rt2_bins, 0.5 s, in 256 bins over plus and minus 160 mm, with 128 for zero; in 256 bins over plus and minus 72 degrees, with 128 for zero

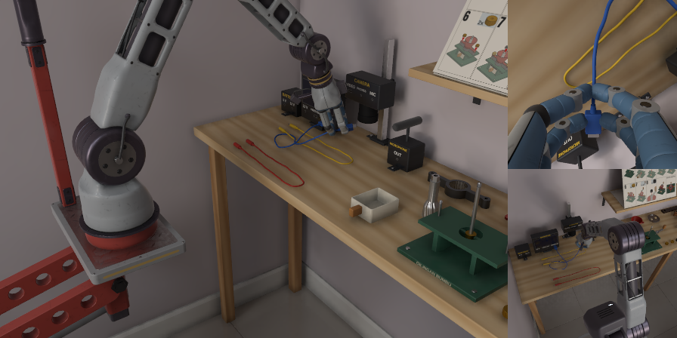R 919 -18 95, 38 -1 -92, 58 78 23, 0, tips 18 -5 146, 18 6 146, -18 15 145, -18 -13 144. Base. Camera 38 -1042 655, 46 77 -45, 85 -53 -3

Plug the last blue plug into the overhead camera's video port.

0 135 165 170 122 154 182 255 128 128 128 128 128 128 128 128 128 128 128 128 128 128 128
